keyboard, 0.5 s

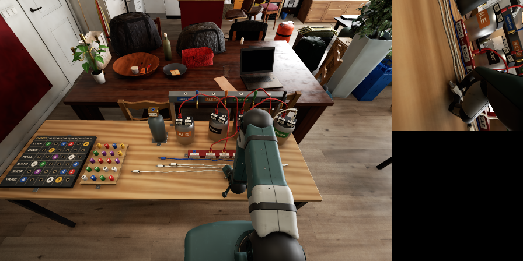R 205 950 472, 37 90 22, -42 -5 91, 1, tips 18 36 104, 19 59 107, 7 43 71. Base. Camera 949, 0 76 65, 100 0 0

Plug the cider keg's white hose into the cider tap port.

> r21 x1 thumb -1 -6 6 index -1 5 6 middle 0 0 -4
